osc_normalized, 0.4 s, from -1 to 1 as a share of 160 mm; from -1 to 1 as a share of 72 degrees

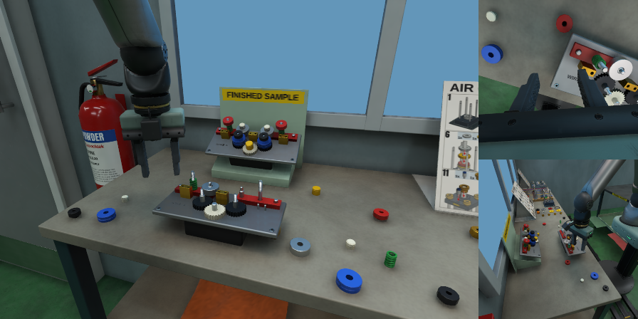R 511 168 115, 0 0 -100, 44 -90 0, 51. Base. Camera 92 -137 345, 87 29 -39, 31 -95 -1

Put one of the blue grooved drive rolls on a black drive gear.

[-0.164, 0.466, -0.215, -0.003, 0.001, -0.219, 0.08, 0.000, 0.000, 0.000]
